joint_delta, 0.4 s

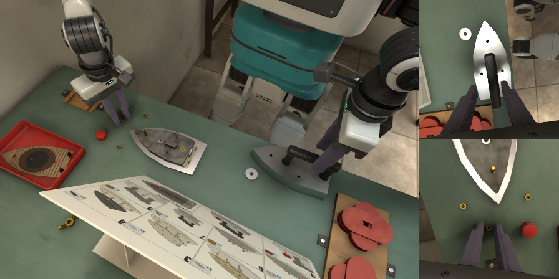R joints 100 57 -115 108 -90 72 -27, 432 -286 14, 0 0 -100, 97 -23 0, 20. L joints 103 59 -96 133 -81 89 -8, 325 210 120, 0 -1 -100, -99 -13 0, 46. Torso joints 316. Base. Camera 666 118 580, -46 -24 -86, -52 85 4

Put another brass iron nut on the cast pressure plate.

R500500500500500500500480 B500500500
